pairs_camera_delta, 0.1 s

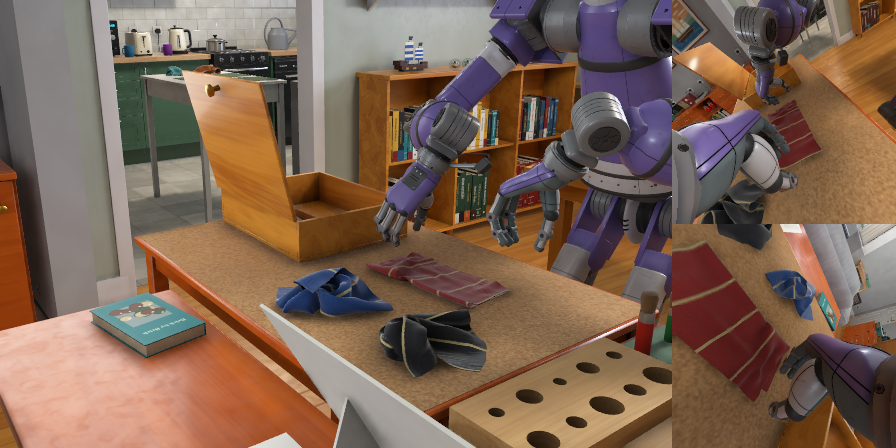R 135 16 1293, -6 72 70, -77 41 -49, 45, tips 15 17 124, 21 77 125, 4 77 125, -13 77 122. L 299 24 1058, 1 95 30, 70 21 -68, 31, tips 15 -24 125, 21 -70 125, 4 -70 125, -13 -70 122. Base. Camera 1239, -1 -95 -30

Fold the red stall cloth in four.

R: position x=+1 y=+8 z=+8 rotation rx=+0.8 ry=+2.7 rz=+1.4 grip=+1 thumb thumb_x=+0 thumb_y=+0 thumb_z=+0 index index_x=+0 index_y=+0 index_z=+0 middle middle_x=+0 middle_y=+0 middle_z=+0 ring ring_x=+0 ring_y=+0 ring_z=+0 | L: position x=+0 y=+0 z=+0 grip=+1 thumb thumb_x=+0 thumb_y=+0 thumb_z=+0 index index_x=+0 index_y=+0 index_z=+0 middle middle_x=+0 middle_y=+0 middle_z=+0 ring ring_x=+0 ring_y=+0 ring_z=+0
